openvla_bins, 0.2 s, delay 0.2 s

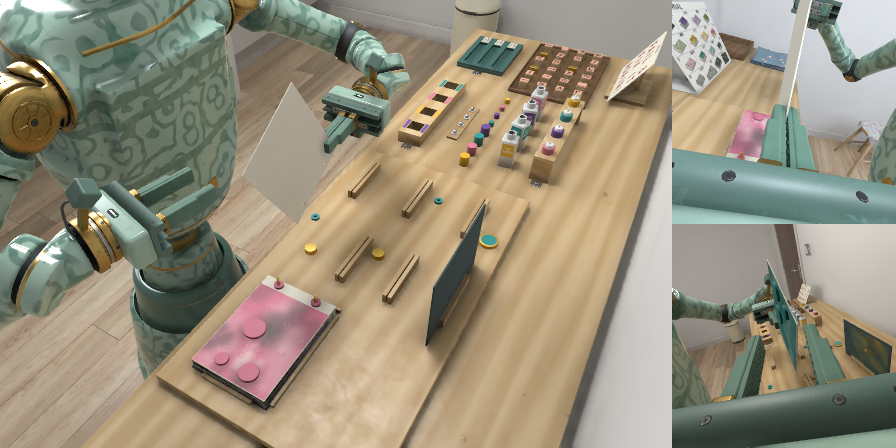R -179 -48 704, 71 -50 50, 70 48 -53, 40. L -14 -133 916, -52 68 -53, -85 -35 39, 1. Base. Camera 813, -3 -73 -69

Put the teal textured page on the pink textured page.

128 128 128 128 128 128 92 128 128 128 128 128 128 1 128 128 128
